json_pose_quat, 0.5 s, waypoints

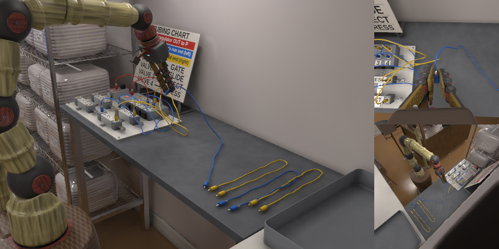R 563 93 222, 42 4 -91, 11 -99 1, 11. Camera -170 -1027 635, 54 75 -39, 81 -59 0
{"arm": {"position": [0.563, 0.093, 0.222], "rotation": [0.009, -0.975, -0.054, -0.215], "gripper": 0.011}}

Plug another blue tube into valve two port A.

{"arm": {"position": [0.608, 0.290, 0.248], "rotation": [0.039, -0.937, -0.111, -0.329], "gripper": 0.000}}
